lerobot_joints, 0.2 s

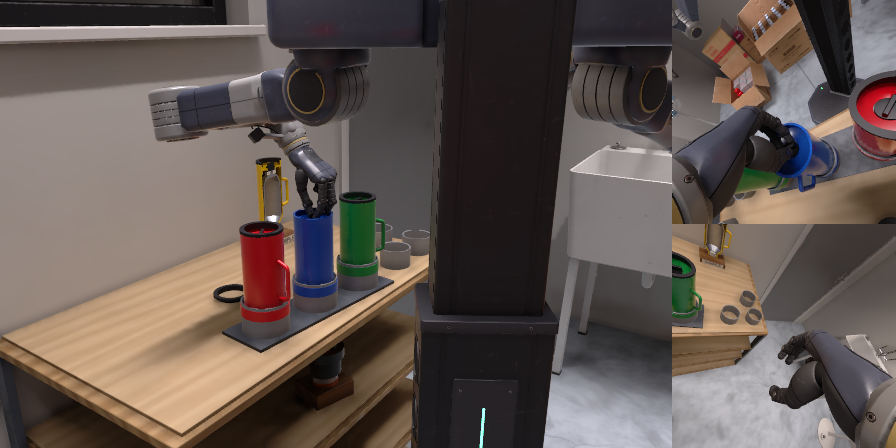R joints 53 67 -63 114 56 -91 29, 474 -186 360, 0 0 -100, 96 28 0, 43, tips 15 17 124, 24 76 125, 6 76 125, -10 40 66, -22 39 59. L joints 61 79 -94 81 113 -90 -100, 416 266 233, 2 5 -100, 48 87 5, 2, tips 14 -41 123, 24 -61 126, 4 -56 122, -10 -42 56, -22 -42 51. Torso joints 668. Base. Camera -827 140 615, 95 6 -31, 6 -100 -1
{"right_j1.pos": 53.0, "right_j2.pos": 66.9, "right_j3.pos": -63.2, "right_j4.pos": 114.1, "right_j5.pos": 56.4, "right_j6.pos": -91.1, "right_j7.pos": 29.3, "right_grip.pos": 45, "right_thumb_x.pos": 15.0, "right_thumb_y.pos": 17.4, "right_thumb_z.pos": 124.2, "right_index_x.pos": 24.2, "right_index_y.pos": 76.1, "right_index_z.pos": 125.5, "right_middle_x.pos": 6.3, "right_middle_y.pos": 75.5, "right_middle_z.pos": 125.2, "right_ring_x.pos": -10.3, "right_ring_y.pos": 40.3, "right_ring_z.pos": 65.7, "right_little_x.pos": -21.8, "right_little_y.pos": 39.4, "right_little_z.pos": 59.4, "left_j1.pos": 60.5, "left_j2.pos": 79.0, "left_j3.pos": -94.3, "left_j4.pos": 80.8, "left_j5.pos": 113.4, "left_j6.pos": -89.6, "left_j7.pos": -99.5, "left_grip.pos": 3, "left_thumb_x.pos": 14.3, "left_thumb_y.pos": -41.0, "left_thumb_z.pos": 123.2, "left_index_x.pos": 24.1, "left_index_y.pos": -60.6, "left_index_z.pos": 125.9, "left_middle_x.pos": 4.2, "left_middle_y.pos": -56.4, "left_middle_z.pos": 122.2, "left_ring_x.pos": -10.4, "left_ring_y.pos": -42.4, "left_ring_z.pos": 56.0, "left_little_x.pos": -21.9, "left_little_y.pos": -42.0, "left_little_z.pos": 51.3, "t1.pos": 668.1, "forward.pos": 0.0, "left.pos": 0.0, "turn_left.pos": 0.0}

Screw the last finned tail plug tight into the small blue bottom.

{"right_j1.pos": 52.5, "right_j2.pos": 67.3, "right_j3.pos": -63.0, "right_j4.pos": 113.8, "right_j5.pos": 56.6, "right_j6.pos": -91.3, "right_j7.pos": 29.5, "right_grip.pos": 45, "right_thumb_x.pos": 15.4, "right_thumb_y.pos": 17.9, "right_thumb_z.pos": 124.2, "right_index_x.pos": 24.1, "right_index_y.pos": 76.2, "right_index_z.pos": 125.5, "right_middle_x.pos": 6.3, "right_middle_y.pos": 75.2, "right_middle_z.pos": 125.1, "right_ring_x.pos": -10.4, "right_ring_y.pos": 40.4, "right_ring_z.pos": 65.3, "right_little_x.pos": -20.9, "right_little_y.pos": 38.9, "right_little_z.pos": 59.5, "left_j1.pos": 59.8, "left_j2.pos": 78.2, "left_j3.pos": -95.7, "left_j4.pos": 79.8, "left_j5.pos": 111.4, "left_j6.pos": -89.2, "left_j7.pos": -101.4, "left_grip.pos": 0, "left_thumb_x.pos": 22.9, "left_thumb_y.pos": -85.4, "left_thumb_z.pos": 91.8, "left_index_x.pos": 18.3, "left_index_y.pos": -31.3, "left_index_z.pos": 111.2, "left_middle_x.pos": 5.0, "left_middle_y.pos": -39.5, "left_middle_z.pos": 112.1, "left_ring_x.pos": -10.7, "left_ring_y.pos": -42.7, "left_ring_z.pos": 55.6, "left_little_x.pos": -21.2, "left_little_y.pos": -41.1, "left_little_z.pos": 52.1, "t1.pos": 666.9, "forward.pos": -0.1, "left.pos": 0.0, "turn_left.pos": 0.0}
